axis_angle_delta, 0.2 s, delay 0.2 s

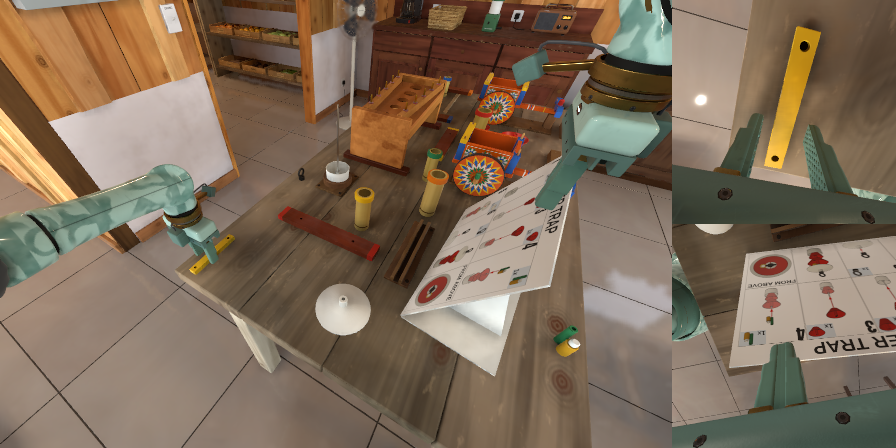R 433 -268 329, 1 -1 -100, 87 -50 1, 0. L 586 320 24, -1 1 -100, -48 -88 0, 40. Base. Head 0 45. Camera 167 0 548, 71 0 -71, 0 -100 0

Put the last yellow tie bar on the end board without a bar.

right position: 0.0 0.0 0.0
left position: -0.1 -0.1 -1.0; rotation: 0.99 -0.12 -0.10 0.4
base: 0.0 0.0 0.0
